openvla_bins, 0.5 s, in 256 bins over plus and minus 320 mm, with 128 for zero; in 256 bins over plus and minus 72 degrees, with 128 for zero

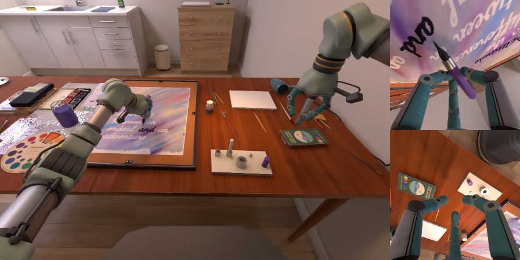R 324 -42 536, 0 74 67, -100 -3 3, 34, tips 0 -25 146, 22 13 147, -22 13 147. L -224 -90 813, 15 15 98, -97 -15 17, 10, tips 0 20 146, 5 -8 143, -6 -8 142. Base. Head 0 42. Camera 1309, 0 -74 -67

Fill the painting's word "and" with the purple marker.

128 128 128 128 128 128 61 128 128 128 128 128 128 128 128 128 147 118 102 146 131 148 0 128 128 128 128 128 128 128 128 128 128 128 128 128 128
